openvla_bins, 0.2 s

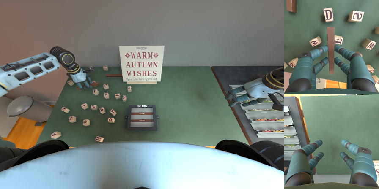R 429 29 430, 0 50 87, -100 0 0, 44, tips 19 -30 131, 19 30 131, -19 30 131, -19 -30 131. L -349 -59 609, -1 49 87, 27 84 -47, 10, tips 19 12 131, 19 -14 131, -19 -13 131, -19 13 130. Base. Head 0 60. Camera 581, 0 -50 -87

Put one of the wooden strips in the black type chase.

128 128 128 128 128 128 100 128 128 128 128 128 128 128 128 128 128 128 128 169 145 119 127 132 135 0 128 128 128 128 128 128 128 128 128 128 128 128 128 128 128 128 128
